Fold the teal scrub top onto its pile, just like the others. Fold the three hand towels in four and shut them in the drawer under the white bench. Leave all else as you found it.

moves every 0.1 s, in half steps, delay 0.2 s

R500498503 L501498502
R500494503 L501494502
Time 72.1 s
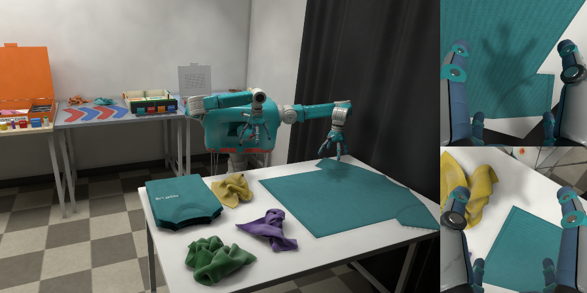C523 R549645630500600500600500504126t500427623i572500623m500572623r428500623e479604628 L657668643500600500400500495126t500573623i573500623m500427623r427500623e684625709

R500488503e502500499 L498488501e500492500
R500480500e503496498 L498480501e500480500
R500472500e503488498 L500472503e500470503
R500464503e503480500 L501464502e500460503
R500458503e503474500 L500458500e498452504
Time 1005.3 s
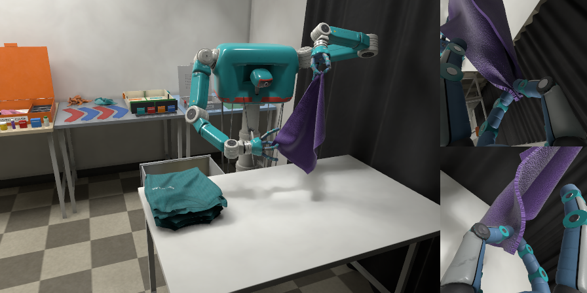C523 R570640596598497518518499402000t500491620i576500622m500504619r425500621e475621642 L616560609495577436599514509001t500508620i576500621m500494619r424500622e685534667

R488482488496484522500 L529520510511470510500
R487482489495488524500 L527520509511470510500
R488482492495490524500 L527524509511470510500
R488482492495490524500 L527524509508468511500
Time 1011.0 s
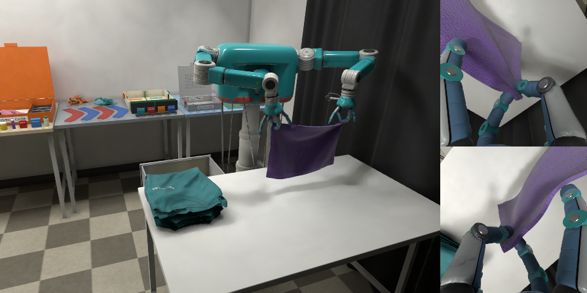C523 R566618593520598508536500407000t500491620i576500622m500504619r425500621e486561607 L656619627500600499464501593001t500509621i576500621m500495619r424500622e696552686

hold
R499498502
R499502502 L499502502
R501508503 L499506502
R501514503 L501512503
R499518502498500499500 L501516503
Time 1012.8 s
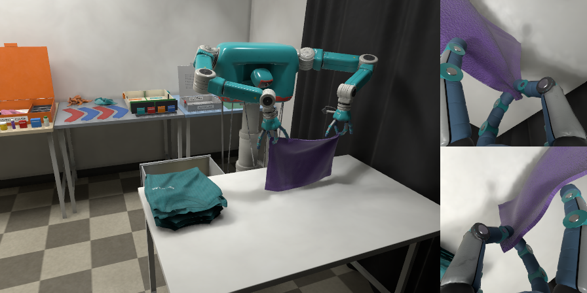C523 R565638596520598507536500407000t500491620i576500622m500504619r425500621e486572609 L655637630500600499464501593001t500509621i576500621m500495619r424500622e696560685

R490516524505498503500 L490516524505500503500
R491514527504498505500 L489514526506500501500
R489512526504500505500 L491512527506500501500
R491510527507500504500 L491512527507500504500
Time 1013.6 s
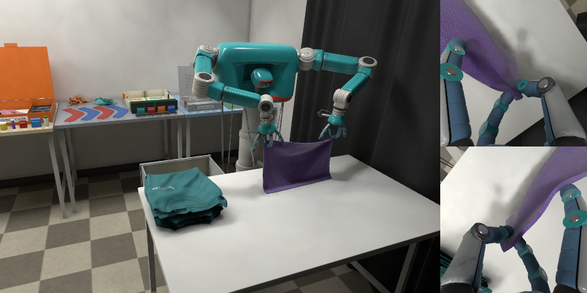C523 R561646607514598516537510407000t500491620i576500622m500504619r425500621e485576610 L650645641497600509464491593001t500509621i576500621m500495619r424500622e696563686

R491512523507500504500 L491512523507500504500
R493510519505500503500 L492510521505500503500
R495506516 L495506516
R496504511502498501500 L496504511502500501500
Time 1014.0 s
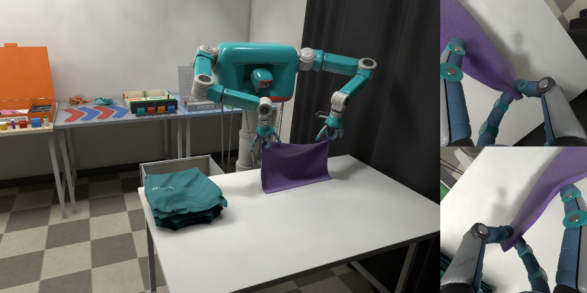C523 R560648611512597520536514408000t500491620i576500622m500504619r425500621e484579611 L649648645494599513464486592001t500509621i576500621m500495619r424500622e696565687

R497500505e502496497
Le499498495
hold
hold
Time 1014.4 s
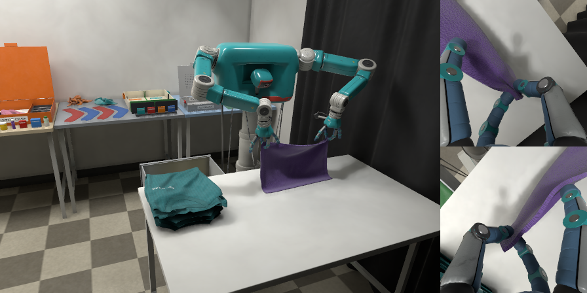C523 R559649612511597521537515408000t500491620i576500622m500504619r425500621e484578611 L648649646494599514465485592001t500509621i576500621m500495619r424500622e696566687

hold
L501498503
hold
hold
hold
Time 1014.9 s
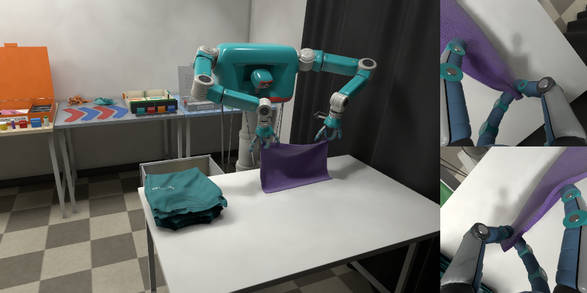C523 R559649612511597521537515408000t500491620i576500622m500504619r425500621e484578611 L648649646494599514465485592001t500509621i576500621m500495619r424500622e696565687

hold
R499500506 L500500504
R497504510502500501500 L498502508503500499500
R495508513503500502500 L495508513
R495510516503500502500 L493512517503500502500
R493514519503500502500 L493514519503500502500
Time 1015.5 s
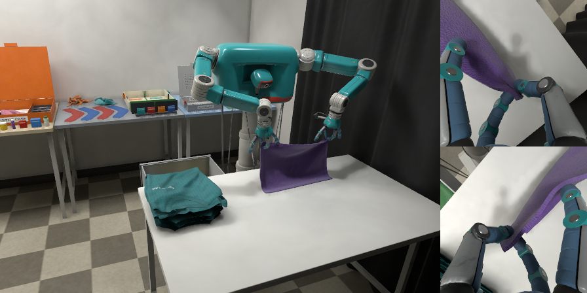C523 R559651613511597522537517409000t500491620i576500622m500504619r425500621e484579611 L648650648494599515465484592001t500509621i576500621m500495619r424500622e696566687

R492516521503500502500 L492516521505498503500
R492518521502500504500 L491518523505500503500
R492518521504500505500 L492518521504500500500
R491518523505500503500 L492518521504500500500
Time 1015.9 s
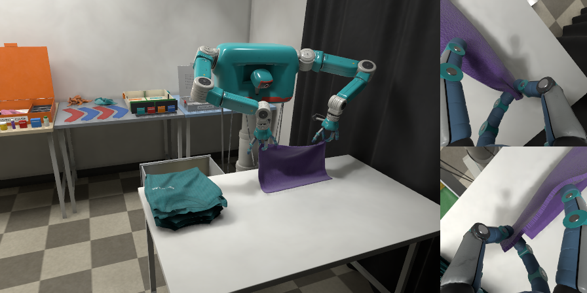C523 R557654617509597524537519409000t500491620i576500622m500504619r425500621e484582612 L646654652492598518465480591001t500509621i576500621m500495619r424500622e696568687

R492518521503498502500 L492518521505500503500
R492518521503498502500 L492518521505500503500
R492518521505500503500 L492518521
R492520521 L492520521504500500500
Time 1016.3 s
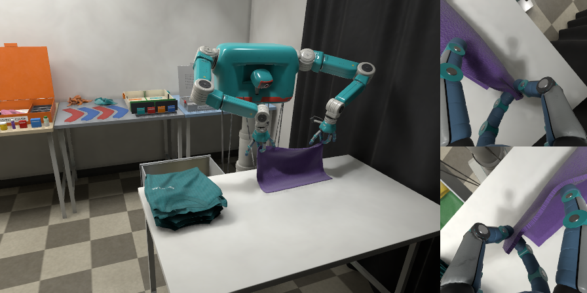C523 R556659622507596527537523410000t500491620i576500622m500504618r425500621e484585613 L645658656491597522465476591001t500509621i576500621m500495619r424500622e696571687

R493520519503500502500 L492520521
R493520519503498502500 L493520519503500502500
R493520519503498502500 L493520519503500502500
R493518519503500502500 L493520519503500502500
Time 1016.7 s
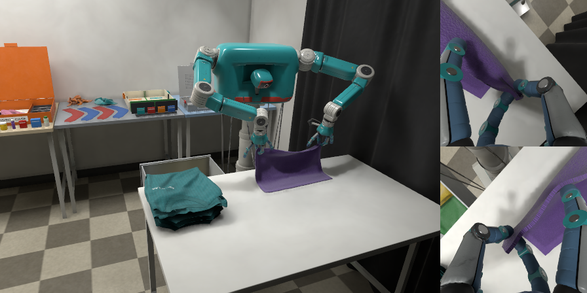C523 R554664626505595531537527411000t500491620i576500622m500504618r425500621e484588614 L643664661490596525465473590000t500509621i576500621m500495619r424500622e695575688

R493520519503500502500 L492520518503500502500
R493518517503500502500 L493518517504500500500
R494516515 L496514514
R496510511501500503500 L496510511502500501500
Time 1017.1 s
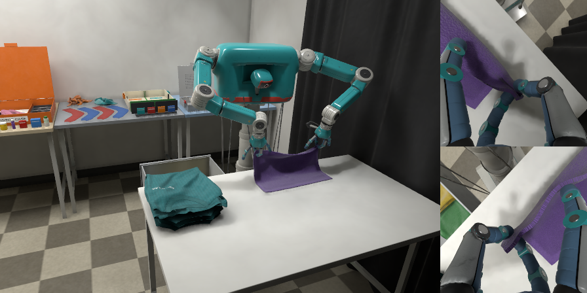C523 R553668630503594533536529412000t500491620i576500622m500504618r425500621e484591616 L641668664489596527466471589000t500509621i576500621m500495619r424500622e694578688

R499506509 L498506508
R500502504 L499504506
hold
hold
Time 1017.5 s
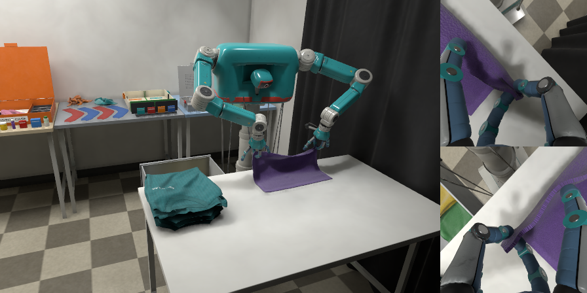C523 R552671631502594533536530412000t500491620i576500622m500504618r425500621e484593616 L641670666489595528466470589000t500509621i576500621m500495619r424500622e694579688

L500496500
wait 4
Re500500496 Le502500497
Re498502492 L500496500e504502498
R499496502e495508493 Le504506500
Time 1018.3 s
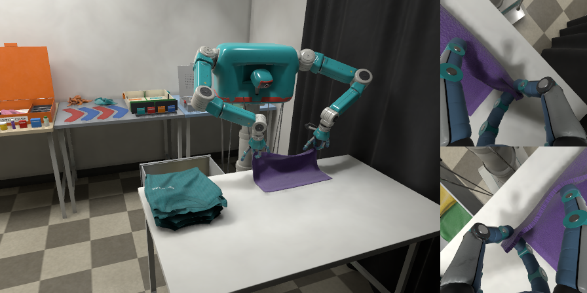C523 R552671631502594533536530412000t500491620i576500622m500504618r425500621e484593616 L641670665489595528466470589000t500509621i576500621m500495619r424500622e694579688

Re495512493 Le505508503
Re493514491 Le507512504
Re494516490 L501496503e507512504
Re494518490 Le507514504
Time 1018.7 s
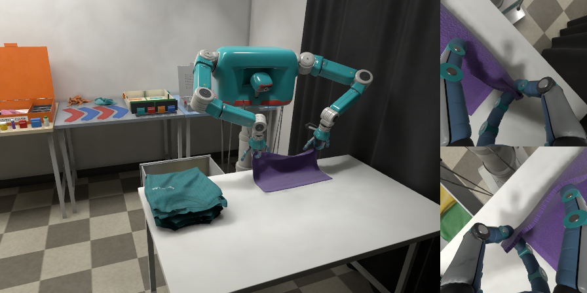C523 R552671631502594533536530412000t500491620i576500622m500504618r425500621e483595614 L641670665489595528466470589000t500509621i576500621m500495619r424500622e695581689

Re493518491 Le507514504
Re493518491 Le506516506
Re495520493 Le504516505
Re495520493 Le504514505
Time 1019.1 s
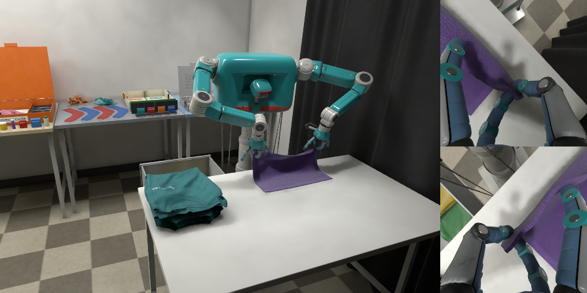C523 R552670631502594533536530412000t500491620i576500622m500504618r425500621e482599612 L641670665489595528466470589000t500509621i576500621m500495619r424500622e697584690

Re495518493 Le504514505
Re495518493 Le504516505
Re497518494 L499498502e502514504
R499498502e499514495 Le502512504
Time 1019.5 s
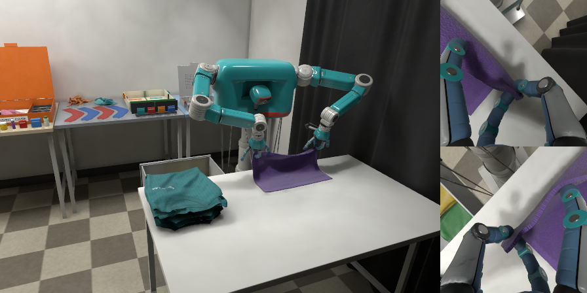C523 R552670631502594533536530412000t500491620i576500622m500504618r425500621e481603611 L641670665489595528466470589000t500509621i576500621m500495619r424500622e698587691

R500500500502500501500e498512496 Le501510503
Re499510497 L502500501e501510503
hold
R499498502
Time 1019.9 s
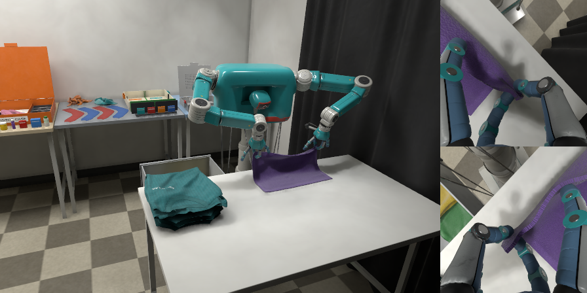C523 R552670631502594534536531412000t500491620i576500622m500504618r425500621e481606610 L641670665489595528466470589000t500509621i576500621m500495619r424500622e698589692

hold
L499500502
hold
hold
R501502498 L501502498
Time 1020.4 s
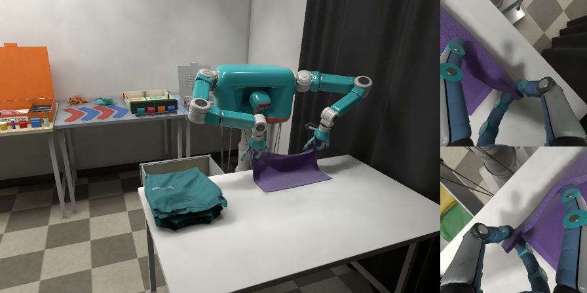C523 R552670631502594534536531412000t500491620i576500622m500504618r425500621e481606610 L641670665489595528466470589000t500509621i576500621m500495619r424500622e698589692

R503504495 L502504497502498501500
R503508490 L502508492
R506512485502498501500 L505512487503500499500
R507516481 L507516483503500499500
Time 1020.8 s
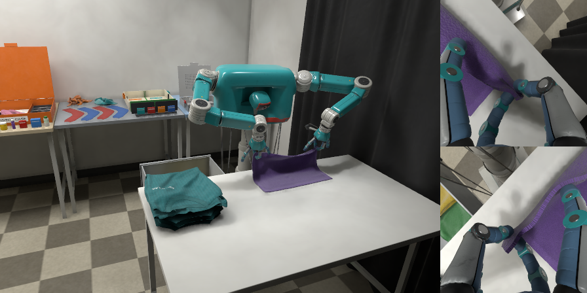C523 R553672630502594534536531412000t500491620i576500622m500504618r425500621e481606610 L641671664488595529465469589000t500509621i576500621m500495619r424500622e698590691

R508516479501498503500 L508518482504500500500
R508516479 L507518483
R509516477502500501500 L507518483502500501500
R509516477502500501500 L508518482502498501500
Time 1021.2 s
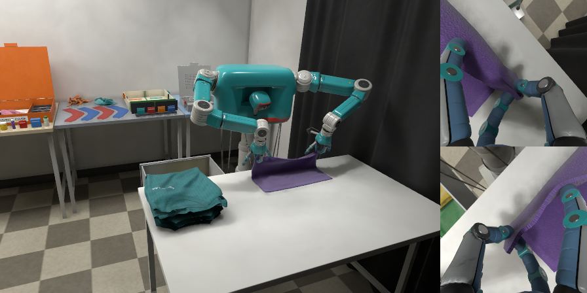C523 R554676625500594535537532413000t500491620i576500622m500504618r425500621e484608610 L643676660488594531465467588000t500509621i576500621m500495619r424500622e697594688

R510516476501498503500 L508516482503498499500
R510516476501498503500 L509514480503500499500
R509514477 L509514480502500501500
R509512477502500501500 L509514480502498501500
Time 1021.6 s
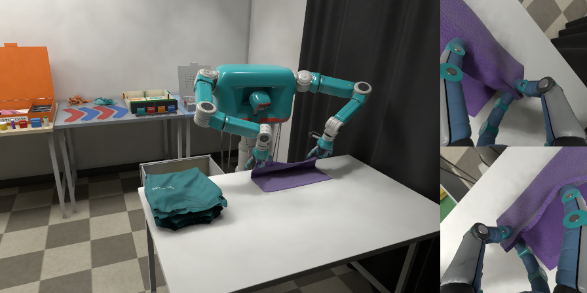C523 R556680620498593536537534414000t500491620i576500622m500504618r425500621e489610611 L645679656488594533465465587000t500509621i576500621m500495619r424500622e696597686

R510512476 L508514482
R510514476502498501500 L509514480502500501500
R510514476501498503500 L508514479502500501500
R509514477 L509514480503500499500
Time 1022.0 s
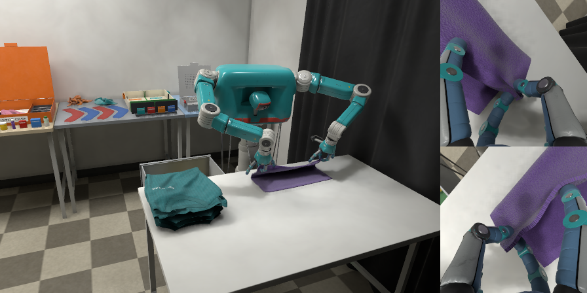C523 R558683614497592538537536415000t500491620i576500622m500504618r425500621e493612612 L647683651487593534465463586000t500509621i576500621m500495619r424500622e695600683

R509514477501500503500 L508514482503500499500
R509514477 L508514482
R510514476502498501500 L507514481503498502500
R508514475503498502500 L508516482
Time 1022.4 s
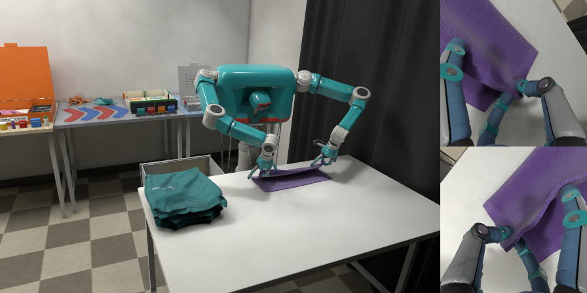C523 R560687609496592539537538415000t500491620i576500622m500504618r425500621e499614614 L649687647486592536465462585000t500509621i576500621m500495619r424500622e693603680

R509516477 L508516482502500501500
R508518482501500503500 L507518483503500499500
R507522483501498503500 L506520485503500499500
R505522487501498503500 L506522490502500501500
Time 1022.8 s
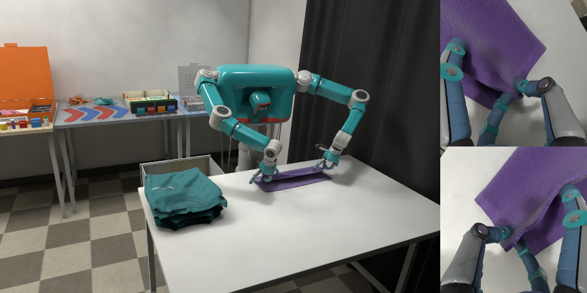C523 R562690604494591541537540416000t500491620i576500622m500503618r425500621e507616617 L651691643486591538464459584000t500509621i576500621m500495619r424500622e691606677

R503518490501500503500 L504520493502500501500
R501512494 L502514497
R501508498499500502500 L500510500
R500504500 L500504500
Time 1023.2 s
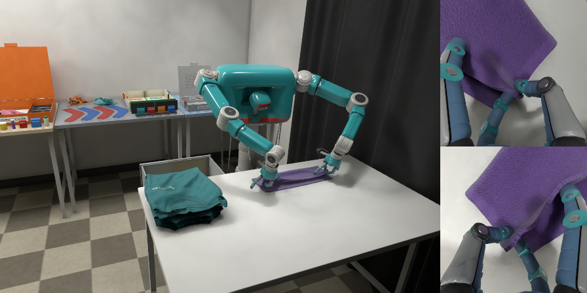C523 R563695602492591542537541417000t500491620i576500622m500503618r425500621e515618622 L652695641485591539465458584000t500509621i576500621m500495619r424500622e689609675

hold
L500496500502500501500
hold
hold
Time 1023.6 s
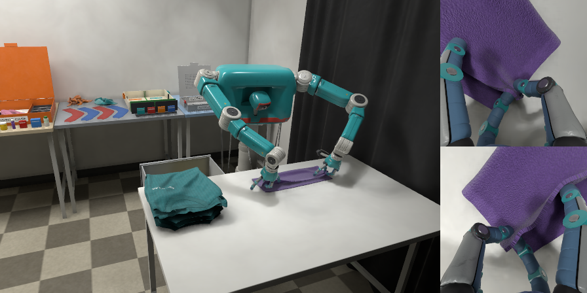C523 R563696602492591541537541417000t500491620i576500622m500503618r425500621e517618622 L652696641485590540465457583000t500509621i576500621m500495619r424500622e688610675

R500496500
R501496498 L500498500
L502498497
R503498499498498499500 L503498495
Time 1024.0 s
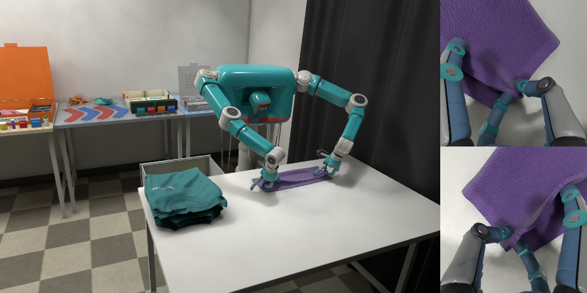C523 R563696601492591541536541416000t500491620i576500622m500503618r425500621e517618623 L652696641485590540465457583000t500509621i576500621m500495619r424500622e688610674

R502498497497498498500 L502498492
R500498496497500498500 L503498490
R500496496 L503496490
R502496497496500500500 L504496493
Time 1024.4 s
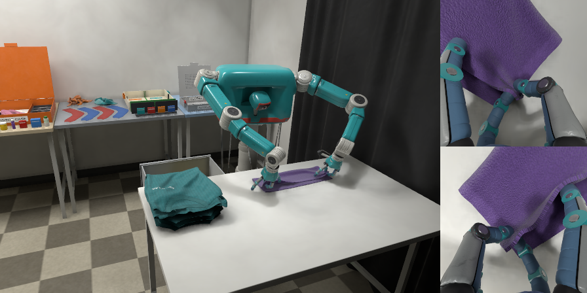C523 R563696600492592540537539416000t500491620i576500622m500504618r425500621e517618623 L652696639485590540465457583000t500509621i576500621m500495619r424500622e688611673

R504496498 L504498493
R501498498 L503498495
R501498498498500499500 L501498494
L502498497
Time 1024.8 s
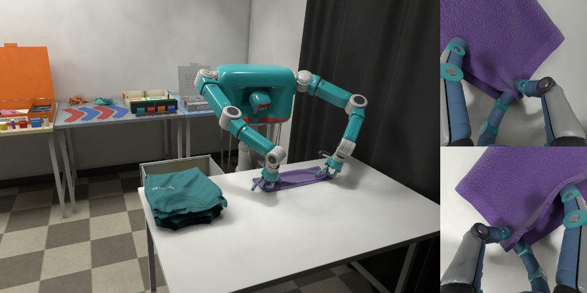C523 R564696599493592538537538415000t500491620i576500622m500504618r425500621e518617623 L653696637485590540465457583000t500509621i576500621m500495619r424500622e687611673

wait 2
Rm500478482 Lt500482487m500522482
Rt500512492i505500497m500485489r495500498 Lt500488492i505500498m500515489r495500498
R500496500t500501499i512500494m500501499r489500494 Lt500499498i511500494m500500499r486500492
Rt500493502i516500491m500513504r485500491 L500496500t500508502i515500491m500489504r484500490
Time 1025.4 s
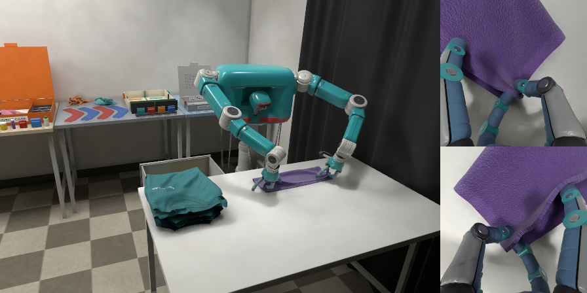C523 R564696599493593537538537415000t500491620i576500621m500504618r424500621e517617622 L653696636485590540465457583001t500509621i576500621m500495619r424500621e687611672

Rt500492503i515500490m500515505 Lt500509503m500487505r486500491
R499498502t500491503i510500492m500515505r490500493 Lt500508503i510500493m500486505r490500492
Rt500496501m500507502 Lt500504501i507500495m500493502r494500495
Ri503500497m500502501r495500496 Lt500501500i505500496m500498501
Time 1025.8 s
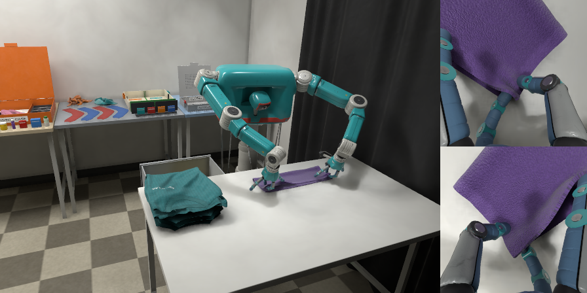C523 R564696599493593537538537415023t500482623i593500611m500518623r408500612e518617622 L653696636485590540465457583023t500518624i592500612m500482623r405500610e687611672

Rt500498500i503500497m500502500r496500497 Lt500502499i503500497m500499499r497500497
Rt500498500i503500497 Lr497500497
R500496500i502500498 Lt500501500
Lm500499500
Rt500497500m500503500 Lt500502500m500497500
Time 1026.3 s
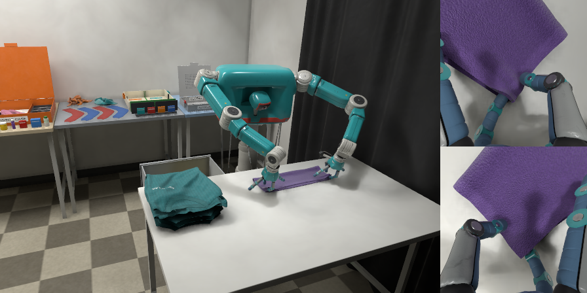C523 R564696599493593537538537415027t500480623i593500611m500520623r403500608e518617623 L653696636485590540465457583026t500520623i596500609m500480623r407500611e687611672

Ri502500498
Rt500498500i502500498m500502500 Li500500501
L500496500t500501500
Ri504500496 Li500500501
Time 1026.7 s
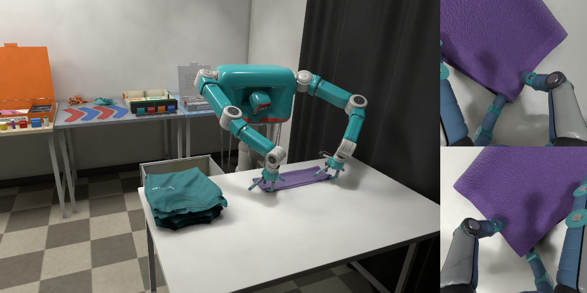C523 R564696599493593537538537415032t500477623i592500612m500523623r403500608e518617623 L653696636485590540465457583031t500522623i596500608m500478623r407500611e687611672

R500496500
hold
R502496497498500499500 L501498498497500498500i501500499
R502496492495502497500 L504496493495500497500
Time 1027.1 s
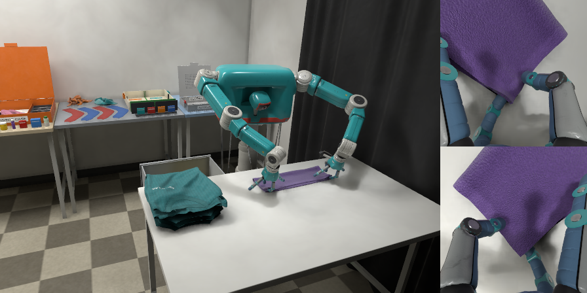C523 R564696599493593537538537415032t500477623i592500612m500523623r403500608e518617623 L654696636485590540465457583031t500522623i595500610m500478623r407500611e687611672

R504496489490502497500 L505496487490500497500
R506498485489500496500 L506496482488500497500
R509498480484500495500 L508498479484500495500
R510496476481500496500 L511498477483500493500
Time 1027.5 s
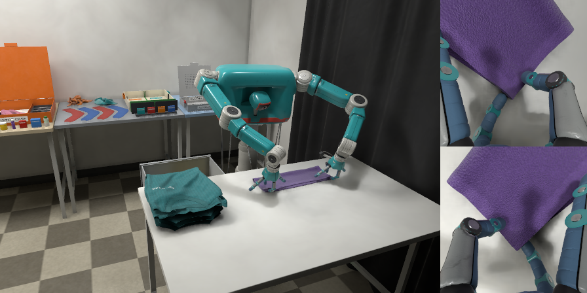C523 R565696596495595532538531413032t500477623i592500612m500523623r403500608e517617622 L654696633487593534464463586031t500522623i595500610m500478623r407500611e687610672

R510496476480500495500 L510498476482500492500
R510498476480500495500 L510498476481500493500
R510498476480500498500 L510498476482500494500e504492500
R510494476482500499500 L509494477482500494500e505488499
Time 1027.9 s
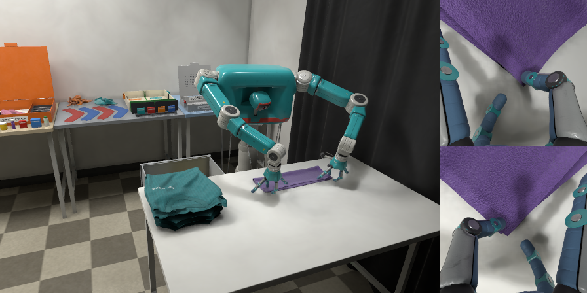C523 R568696590499598518539517409032t500477623i592500612m500523623r403500608e514615620 L657696627492597522462477590031t500522623i595500610m500478623r407500611e688609673

R507486481485500498500e495484488 L508486482485500494500
R502480485489500498500 L505480487487498495500
R498474492493500500500 L502474492489500496500
R493472496t500496500m500504500 L504470498490500497500t500505500m500495500
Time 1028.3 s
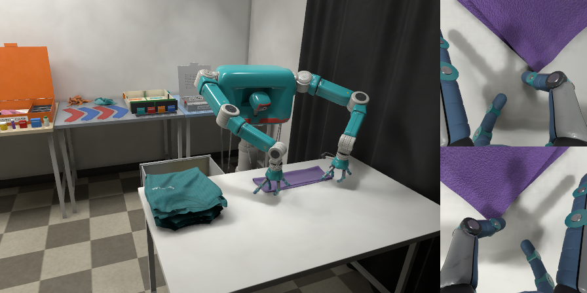C523 R569693585499600507539506408032t500477623i592500612m500523623r403500608e514612618 L659693622497599510461490591031t500522623i595500610m500478623r407500611e689606674

R492468498497500501500t500491500m500509500 L502470501494500499500t500509500m500491500
R492468498497500501500 L499470502494500499500
R489470498497500501500 L501470503
R487470499 L501470505497500498500t500502500
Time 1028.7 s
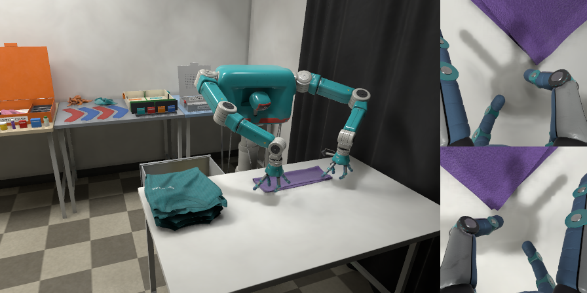C523 R568688584499600504539505408045t500470623i592500612m500529623r403500608e510609615 L659688622498600505461494592045t500530623i595500610m500471623r407500611e692602676

R487470502498500499500 L499470506
R486472504497500498500 L499472506498500499500
R484474504 L499472509498500499500
R483474506498500499500 L497474512498500499500
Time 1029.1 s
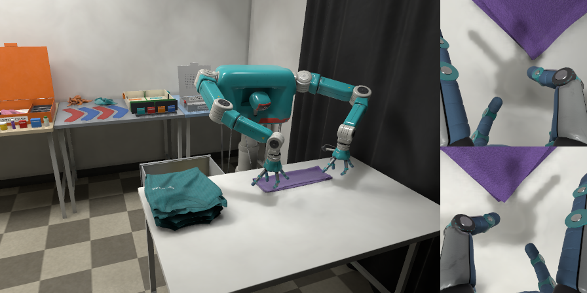C523 R565682584499600502539502408050t500468623i592500612m500531623r403500608e504605612 L659682623499600503461497592049t500531623i595500610m500469623r407500611e693599678

R482474508498500499500 L497474512498500499500
R482474508498500499500 L497476512497500501500
R483478506498500499500e477478491 L497478512497500501500
R484482507e481482493 L497482512498500499500
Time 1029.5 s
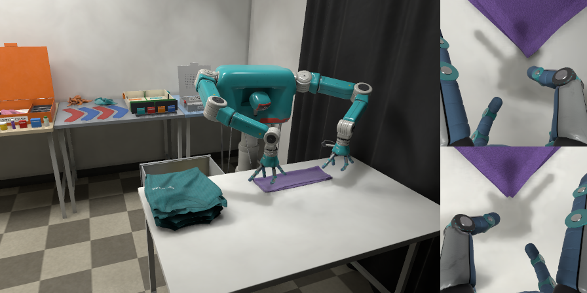C523 R561677585500600501539501408050t500468623i592500612m500531623r403500608e497601610 L659677625500600502461498592049t500531623i595500610m500469623r407500611e694595680

R489486507 L498486511498500499500
R491490507500500500500 L498488508
hold
R497496501
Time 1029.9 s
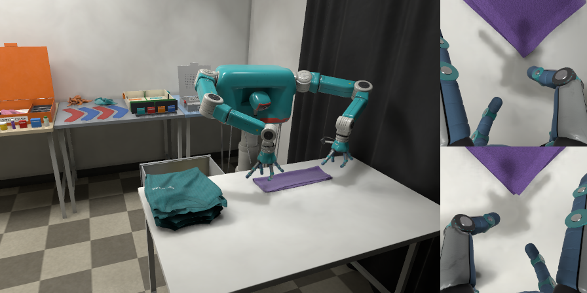C523 R559674586500600500539500408050t500468623i592500612m500531623r403500608e494598609 L658674627500600500461500592049t500531623i595500610m500469623r407500611e695593682

hold
hold
R494494503t500496500m500504500 L498498503500504500500t500505500m500495500
R485488503498498499500t500495500m500505500 L499498506500510500500
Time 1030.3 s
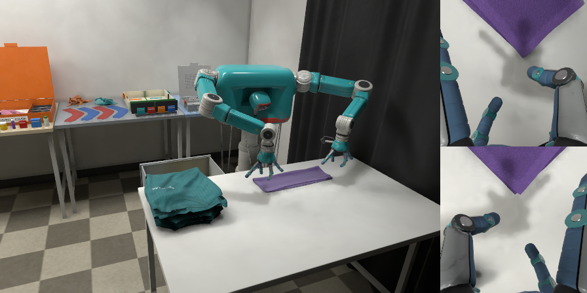C523 R558674586500600500539500408050t500468623i592500612m500531623r403500608e494598609 L658675627500600501461499592049t500531623i595500610m500469623r407500611e695593682

R475482504498496499500 L498498508497518501500
R465478505500496500500 L494500510497524501500
R458474508500494500500 L495502513499530502500
R454472508500494500500 L495502513499532502500m500499500
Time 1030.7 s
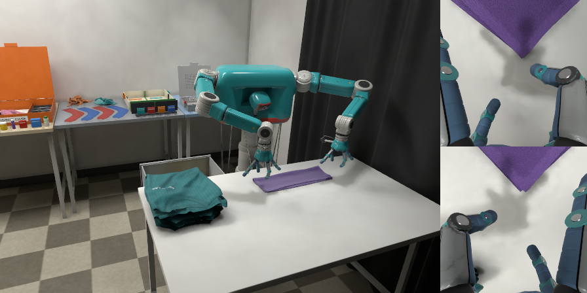C523 R552671586501600500541500409059t500464623i592500612m500536623r403500608e488596608 L657675629499600500475500597059t500536623i595500610m500464623r407500611e696593683

R451472508500494500500 L494502515499534502500
R450474510500494500500 L491504516497534501500
R452474511499494502500 L491504516497534501500
R452476511501494503500 L493504517499534502500
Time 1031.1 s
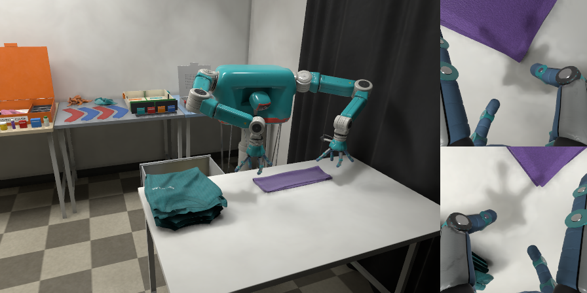C523 R543666588501600499545499411060t500463623i592500612m500536623r403500608e476592607 L656676631498600499497501600059t500536623i595500610m500463623r407500611e696593685

R451478513502494501500e455474506 L494506515499534502500
R452480514500494500500e454476508 L492508514498534503500
R452480514500494500500 L491506516498534503500e501496503
R452480514500494500500t500496500m500504500 L493506517499534502500
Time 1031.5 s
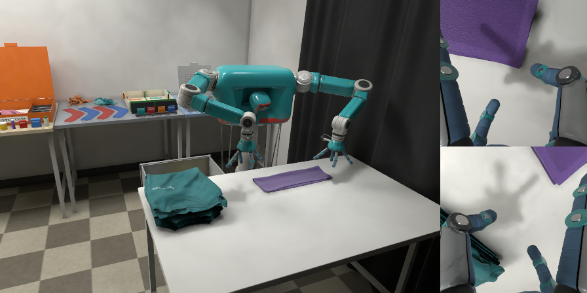C523 R533662590500600499549499413060t500463623i592500612m500536623r403500608e466587609 L654678634496600498523502597059t500536623i595500610m500463623r407500611e697593686

R454482515500492500500t500495500m500505500 L494506515497534501500
R452486518502490501500 L490512517497534501500
R453484517500490500500 L491510516497534501500
R452484518500488500500 L490510517497534501500
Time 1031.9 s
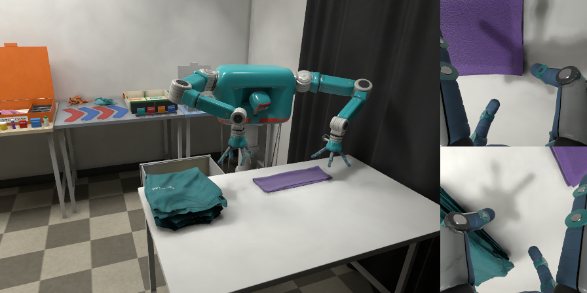C523 R523658593500600500554499416067t500459623i592500612m500540623r403500608e456583612 L653680637495600498547504588059t500536623i595500610m500463623r407500611e697593687

R454486519500488500500 L492512518497534501500
R455486522500488500500 L493514517497534501500
R455488522500488500500 L491514516497534501500
R455488522502488501500 L490516517497534501500
